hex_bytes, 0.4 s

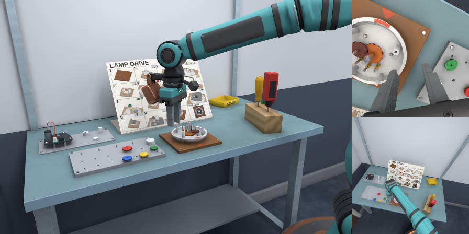R -14 316 902, -1 100 0, -45 -1 -89, 35. Base. Camera 410, -1 32 95, 100 3 0

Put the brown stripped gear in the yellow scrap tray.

9A64E28277FA7FA595AD8800800800
